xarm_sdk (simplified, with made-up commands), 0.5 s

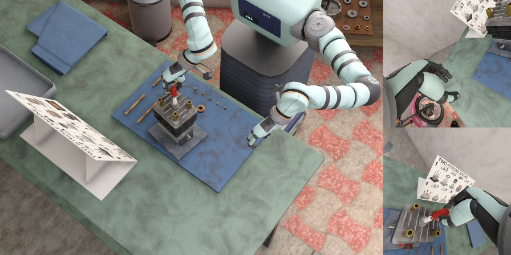R 607 -8 321, 0 0 -100, 79 -61 0, 7, tips 13 25 105, 13 52 105, 6 38 52. L 576 306 287, -1 0 -100, -95 31 1, 33, tips 13 -17 104, 20 -63 105, 6 -63 105. Base. Camera 1277 623 1719, -37 -31 -87, -62 79 -2
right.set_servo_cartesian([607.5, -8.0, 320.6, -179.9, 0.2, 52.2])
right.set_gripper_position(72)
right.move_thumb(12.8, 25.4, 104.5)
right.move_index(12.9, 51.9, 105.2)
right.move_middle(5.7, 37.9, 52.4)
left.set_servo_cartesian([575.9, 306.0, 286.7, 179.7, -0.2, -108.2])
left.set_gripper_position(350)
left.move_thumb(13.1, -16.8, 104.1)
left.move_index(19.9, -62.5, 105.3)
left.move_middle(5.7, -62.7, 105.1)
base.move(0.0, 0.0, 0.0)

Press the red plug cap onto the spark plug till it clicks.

right.set_servo_cartesian([607.4, -7.4, 309.8, -179.1, -0.6, 52.1])
right.set_gripper_position(0)
right.move_thumb(13.7, 36.4, 101.6)
right.move_index(14.9, 41.3, 102.4)
right.move_middle(5.7, 38.0, 52.3)
left.set_servo_cartesian([575.6, 305.6, 287.0, 179.7, -0.1, -108.2])
left.set_gripper_position(356)
left.move_thumb(13.0, -16.6, 104.1)
left.move_middle(5.5, -63.2, 105.3)
base.move(0.0, 0.1, 0.0)
